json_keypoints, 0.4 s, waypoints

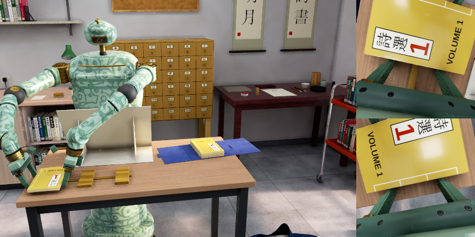R 570 -218 15, -7 35 -93, 98 18 0, 91. L 543 -71 17, 6 -33 -94, -98 -19 0, 91. Base. Camera 1727 486 672, -95 -5 -30, -4 100 -1
{"right": {"points": [577.6, -259.6, 127.2, 515.0, -227.7, 15.2, 624.1, -207.5, 14.9]}, "left": {"points": [536.2, -31.8, 130.4, 488.7, -81.8, 17.5, 597.7, -60.9, 17.0]}, "base": [0.0, 0.0, 0.000]}

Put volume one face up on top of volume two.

{"right": {"points": [576.8, -255.7, 141.0, 514.1, -223.5, 29.1, 623.3, -203.4, 28.8]}, "left": {"points": [536.9, -35.8, 144.3, 489.5, -86.0, 31.5, 598.6, -65.1, 31.1]}, "base": [-0.1, -0.5, -0.001]}
